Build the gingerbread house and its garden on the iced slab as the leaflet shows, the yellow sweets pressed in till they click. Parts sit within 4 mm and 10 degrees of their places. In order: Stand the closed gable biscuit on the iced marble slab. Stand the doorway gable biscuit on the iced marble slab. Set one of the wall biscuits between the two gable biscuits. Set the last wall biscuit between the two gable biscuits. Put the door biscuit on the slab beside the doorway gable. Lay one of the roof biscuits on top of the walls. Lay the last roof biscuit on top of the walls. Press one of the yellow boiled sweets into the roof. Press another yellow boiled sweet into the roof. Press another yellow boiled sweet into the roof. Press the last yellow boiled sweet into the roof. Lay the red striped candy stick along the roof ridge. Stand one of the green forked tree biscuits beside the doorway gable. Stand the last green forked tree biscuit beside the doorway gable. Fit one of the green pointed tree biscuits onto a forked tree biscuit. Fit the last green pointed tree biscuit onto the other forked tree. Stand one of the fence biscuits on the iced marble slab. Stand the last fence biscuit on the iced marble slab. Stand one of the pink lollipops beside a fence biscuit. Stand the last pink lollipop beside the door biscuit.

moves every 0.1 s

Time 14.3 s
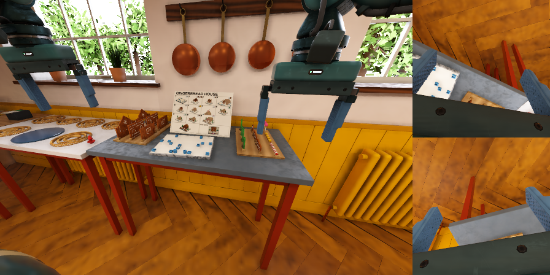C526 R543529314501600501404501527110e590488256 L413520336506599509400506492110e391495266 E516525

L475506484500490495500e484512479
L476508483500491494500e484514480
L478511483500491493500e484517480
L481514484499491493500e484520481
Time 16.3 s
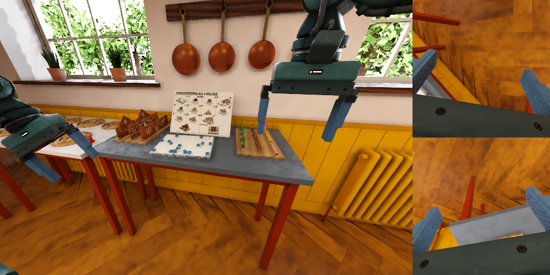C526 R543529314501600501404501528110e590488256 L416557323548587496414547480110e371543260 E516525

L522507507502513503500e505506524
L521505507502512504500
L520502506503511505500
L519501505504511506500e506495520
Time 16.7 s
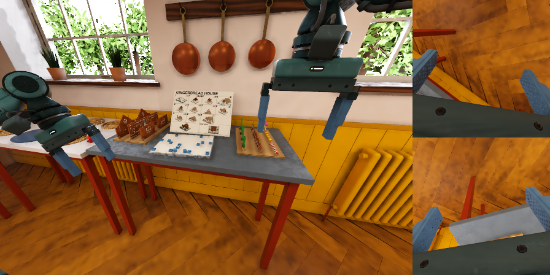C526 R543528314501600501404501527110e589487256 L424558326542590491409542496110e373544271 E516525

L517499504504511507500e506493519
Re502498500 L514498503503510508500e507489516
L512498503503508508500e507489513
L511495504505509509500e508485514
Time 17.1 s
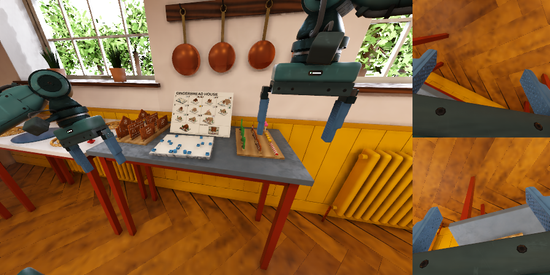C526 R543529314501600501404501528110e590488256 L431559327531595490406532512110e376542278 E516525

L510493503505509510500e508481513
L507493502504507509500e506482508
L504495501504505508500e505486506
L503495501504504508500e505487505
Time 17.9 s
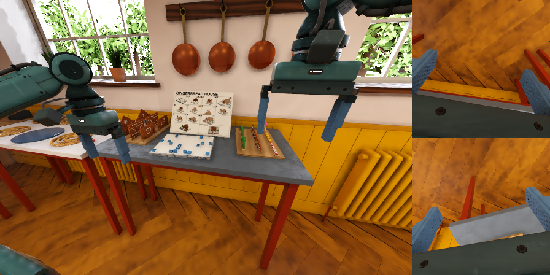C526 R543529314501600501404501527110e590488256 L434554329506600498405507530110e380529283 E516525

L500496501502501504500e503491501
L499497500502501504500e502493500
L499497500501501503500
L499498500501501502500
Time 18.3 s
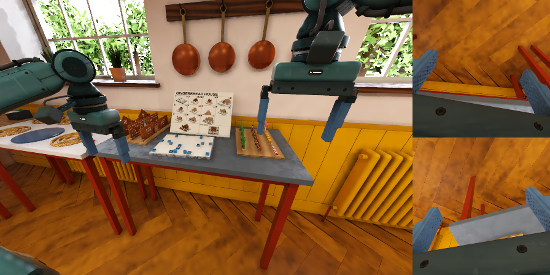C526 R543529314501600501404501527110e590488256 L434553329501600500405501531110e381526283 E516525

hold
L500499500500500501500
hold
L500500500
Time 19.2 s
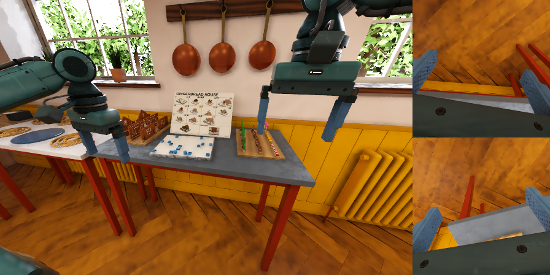C525 R543529314501600501404500527110e590488256 L434552329500600500405500532110e382525283 E516525

B523514503
B530518504
B536523505
B542526505
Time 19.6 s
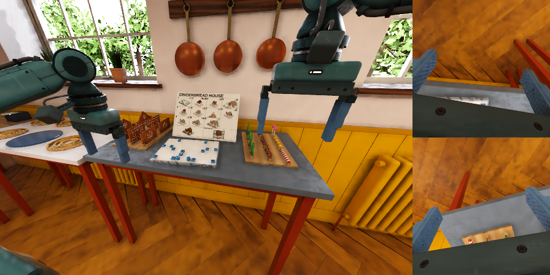C525 R543529314501600501404500527110e591488254 L434552329500600500405500532110e382525281 E516525

B547529506
B551531506
B554533507
B556535507
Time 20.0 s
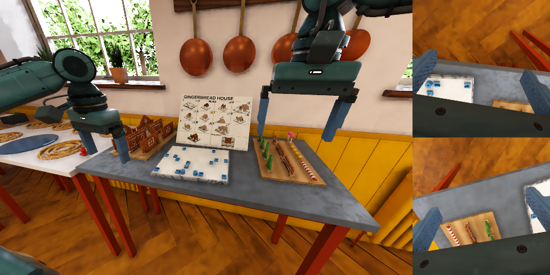C525 R543529314501600501404501527110e591488253 L434553329500600500405500532110e382525280 E516525

B558536507
B558536507
B557536508
B556535507
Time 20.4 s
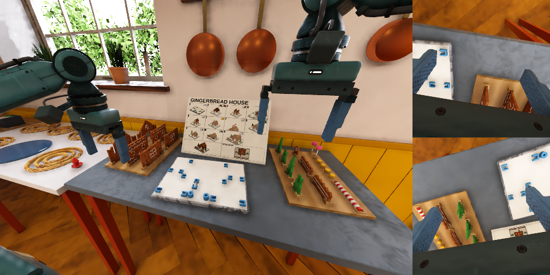C526 R543529314501600501404501527110e590488256 L434553329500600500405500532110e381525283 E516525

B554533507
B550531506
B545528506
B540525505
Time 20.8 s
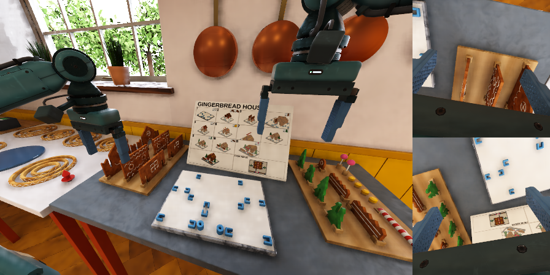C526 R543529314501600500404501527110e591488253 L434553329500600500405500532110e382525281 E516525

B535521505
B529517504
B522513503
B514509501
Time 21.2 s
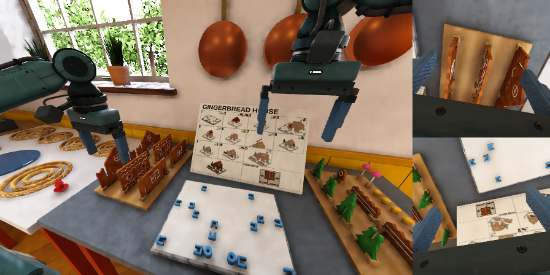C526 R543529314501600500404501527110e590488255 L434553329500600500405500532110e382525282 E516526

B506504500
hold
hold
hold
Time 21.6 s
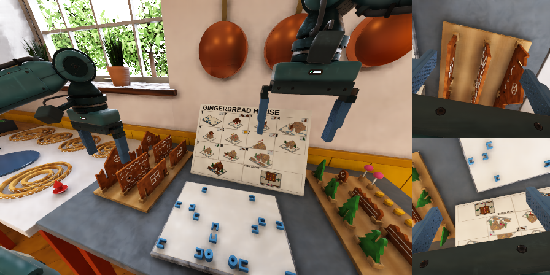C526 R543529314501600501404501527110e590488256 L434553329500600500405500532110e381525284 E516525

hold
E497504
E483523
E463550
E447573
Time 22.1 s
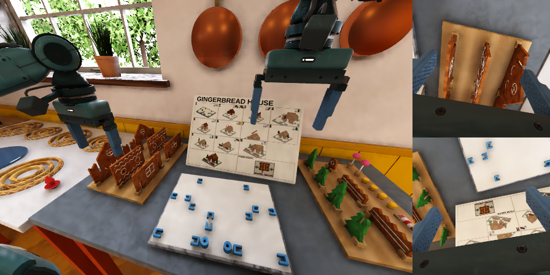C530 R537527317501600501402501521110e588486262 L427551325500600500403500526110e378523276 E513530

E445576
E459557
hold
hold
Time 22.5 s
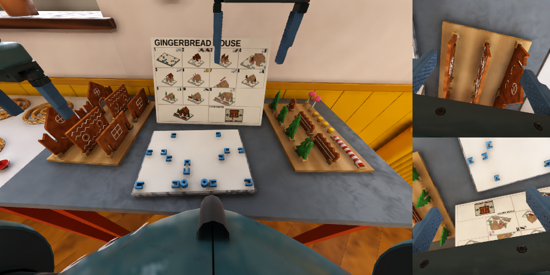C545 R520522324501600501400501503110e580480280 L410545312500600500400500507110e371518255 E502545

hold
hold
hold
hold
R507500498500504500500 L489501510500500500460
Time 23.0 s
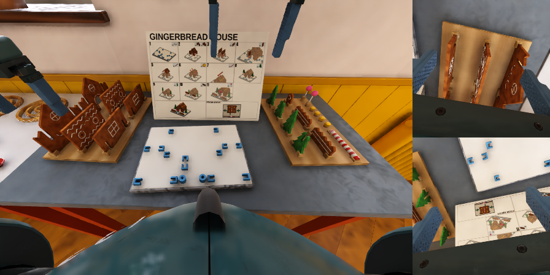C547 R519521325501600501400501502110e579480282 L408545311500600500400500505110e371517253 E501547

R516499497500509500500 L477503521500500500460
R524498496500513500500 L470505528500500500460
R529498494500516500500 L467505530501500500460
R532499494500518500500e522499483 L466506530501500500460
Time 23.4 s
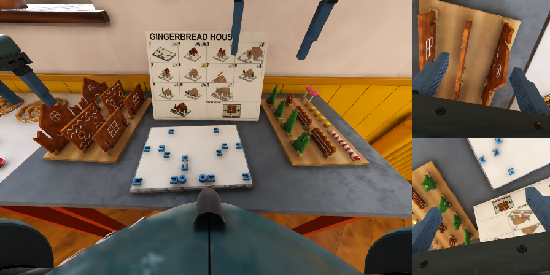C547 R530521323500600501403500523110e587480278 L395547323501600500400501505076e372517256 E501547

R532499494499518500500e521499482 L468507529501500500460
R532498493499518500500 L473508524501499501460
R532498493500518500500 L480508518501499501460
R533498494500518500500 L490506510500500500466
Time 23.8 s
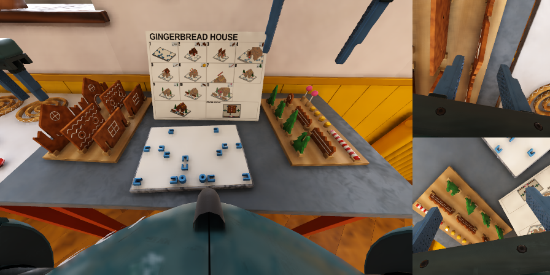C547 R544520320500600501413500549110e597481270 L384550332501600500400501504040e373516260 E501547

R533498494499518499500 L497502503
R533499493499518499500
R532499493500518500500e521511488 L500500500501500501500
R532499494500518500500 L500500500
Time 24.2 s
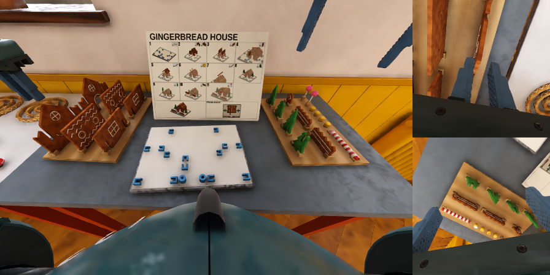C547 R559519317500600500430500572110e606484264 L384551332500600501400500504019e374516261 E501547

R533499494500518500500e519513490
R532498493500518500500e519515491
R532499494499518499500
R532499494499518499500
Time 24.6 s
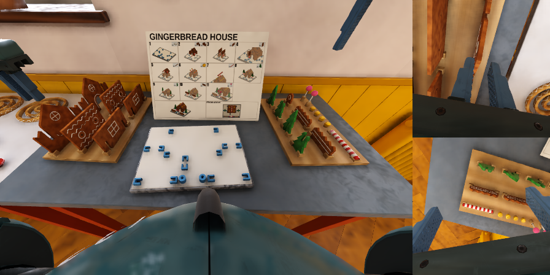C547 R573519315500600500453500588110e614490259 L384550332500600501400500504019e373516261 E501547

R532499494500518500500
R533500493500518500500e516518492
R533501493499518500500
R532501494499518499500
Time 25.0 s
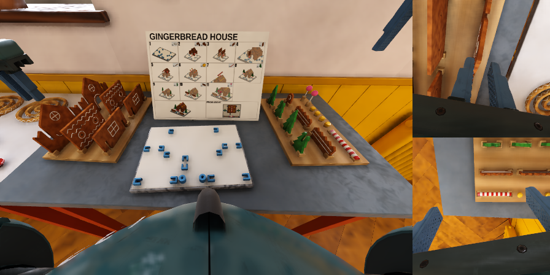C547 R588519312500600500479500598110e621497255 L384550332500600501400500504019e373516261 E501547

R531501494500517499500e507504484
R527502495500515500500e505501483
R521503496500512500500e504503488
R512503498500507499500e503502494
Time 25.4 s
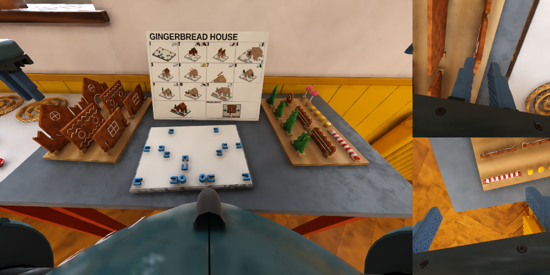C547 R598520310499600500500500600110e624499249 L384550332500600501400500504019e373516261 E501547

R504501499
hold
hold
L502508500500500499500
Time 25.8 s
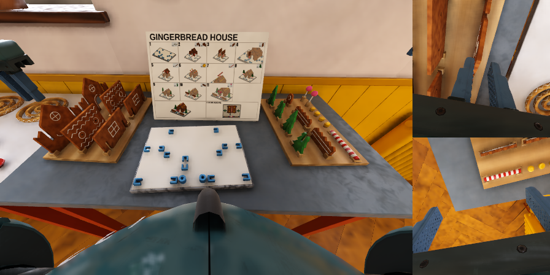C547 R599520310500600500501500600110e624500248 L384551332500600501400500504019e373516261 E501547

L503516501
L502521501
L501522500e498505497
L500520500
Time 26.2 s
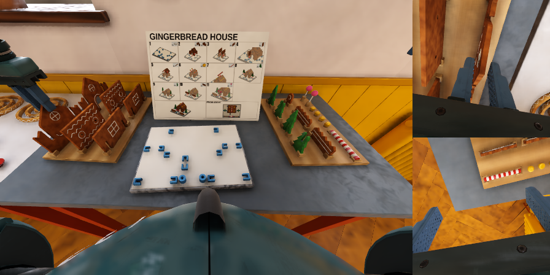C547 R599520310500600500501500600110e624499248 L385560333501600501400501504019e372518260 E501547

L500516500
L500510500
hold
hold
L500500500500500500488
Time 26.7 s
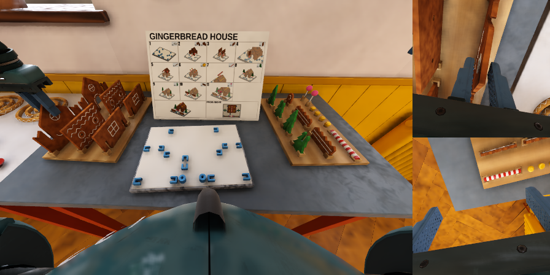C547 R599519310500600500501500600110e624499248 L385563333501600501400501504019e372520259 E501547

hold
hold
hold
L500498499
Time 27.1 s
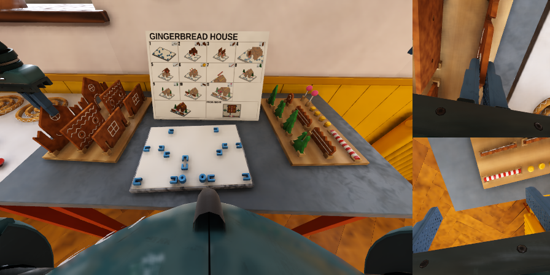C547 R599520310500600500501500600110e624499248 L385563333501600501400501504007e372520259 E501547

L500491499
L500483500
L501475500
L503468500500501500500
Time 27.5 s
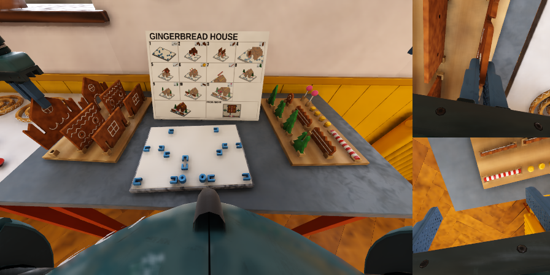C547 R599519310500600500501500600110e624499248 L385555332501600501400501505007e373518260 E501547

L509461501499504500500e509480507
L517458501499507500500
L528462501500511501500
L536471501500514501500
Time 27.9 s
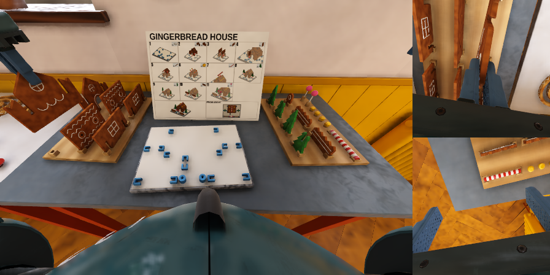C547 R599520310500600500501500600110e624500248 L395538333500600500402500518007e377510264 E501547

L541482501500516500500
L543491501499517500500e512486511
L543497502499518501500e513487512
L543501502500517500500e513490513
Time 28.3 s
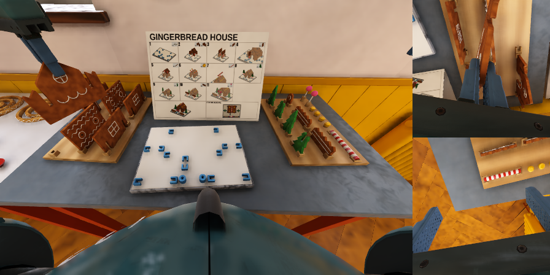C547 R599520310500600500501500600110e624500248 L414534334499600500410500543007e383504269 E501547

L543505502500517500500
L542507501499517500500
L542509502499517500500
L543511502500517500500e516494516
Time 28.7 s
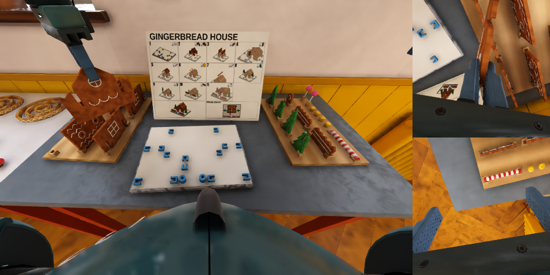C547 R599520310500600500501500600110e624500248 L433538335499600499424500565007e389501276 E501547

L543512501500517500500e518493516
L543512501500517500500e520495518
L543512502500517500500e521497519
L542512502500517500500e523497520
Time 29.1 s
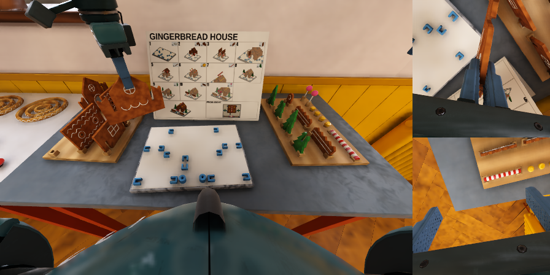C547 R599520310500600500501500600110e624500248 L452543336498600499444500583007e397499284 E501547

L542512501499517500500e525498520
L543512502499518500500e528499520
L543512502500518500500e529500519
L542513501500517500500e530502518
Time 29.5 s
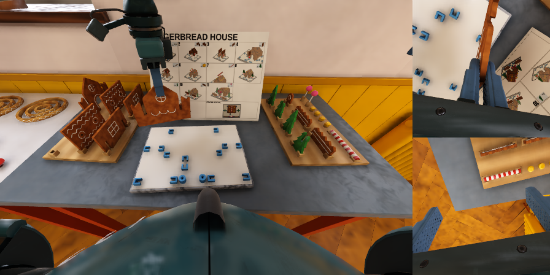C547 R599520310500600500501500600110e624500248 L471549336497600499469500595007e410498293 E501547

L542514502500517500500e531503518
L541514502500516501500e532504517
L535514501500514500500e528505513
L527513501500511500500
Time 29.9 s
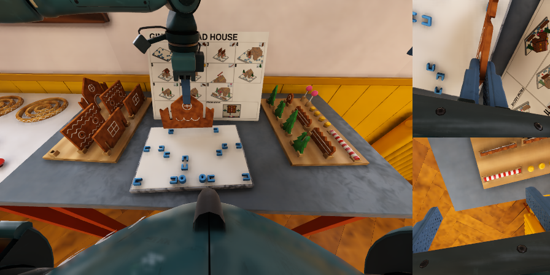C547 R599520310500600500501500600110e624499248 L487555337496600499491500600007e423500300 E501547

L514507501500506500500
L505502500
hold
hold
L499499500
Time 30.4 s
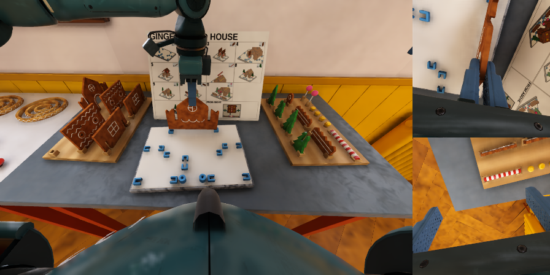C547 R599520310500600500501500600110e624499248 L490556337497600499494500600007e426501302 E501547

L499498501
L499497502
L500500501500499500500
L500503500
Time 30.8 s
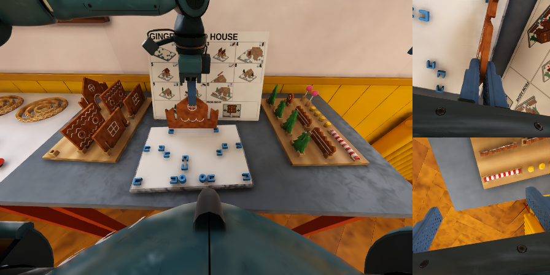C547 R599520310500600500501500600110e624500248 L490556338497600499494500600007e426501302 E501547

L500505500
L500505500
L501505500
L502505500
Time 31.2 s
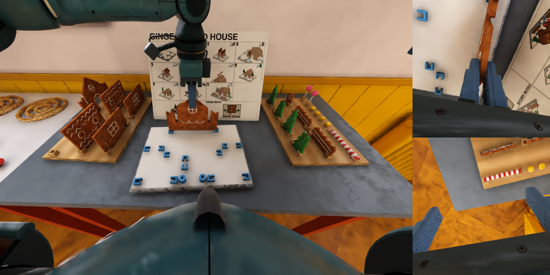C547 R599520310500600500501500600110e624500248 L490558338497600499493500600007e426502302 E501547

L501504500500500499500
L499503500500500498500
L498503500500500497500
L497503500500500497500
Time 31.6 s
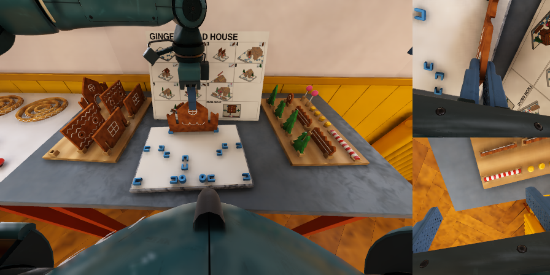C547 R599520310500600500501500600110e624500248 L490560338500600500493500600007e425503303 E501547

L497503500
L498502500500500499500
hold
hold
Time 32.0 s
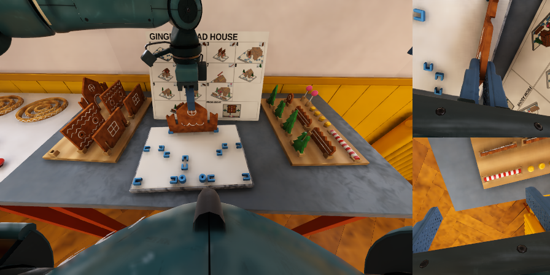C547 R599520310500600500501500600110e624500249 L489560338501600500493500600007e423504302 E501547

L500502500500501500512
hold
hold
hold
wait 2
